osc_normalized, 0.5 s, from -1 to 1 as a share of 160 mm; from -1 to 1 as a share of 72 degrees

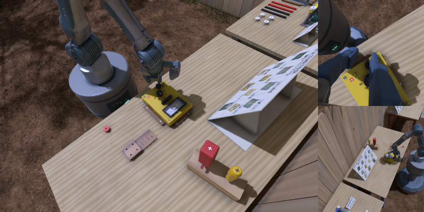R 306 192 75, -29 19 -94, 72 69 -8, 34. Base. Camera 791 -85 697, -49 25 -84, 62 78 -13

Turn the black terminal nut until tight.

[0.038, -0.148, -0.009, 0.000, 0.000, 0.000, 0.24, 0.000, 0.000, 0.000]
